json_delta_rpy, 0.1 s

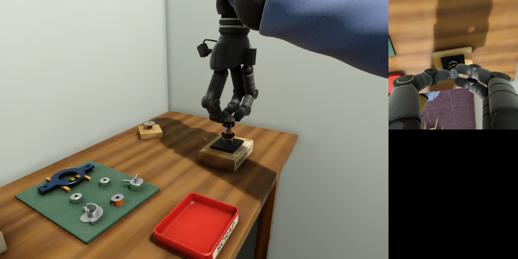R 789 -68 94, 1 0 -100, 48 -88 1, 10, tips 0 -18 158, 15 14 160, -15 14 161. Base. Camera 287 188 289, 88 -31 -37, -33 -94 1

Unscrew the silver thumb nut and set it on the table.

{"arm": {"rotation": {"roll": -0.3, "pitch": 0.0, "yaw": 12.4}, "grip": 0.00}}
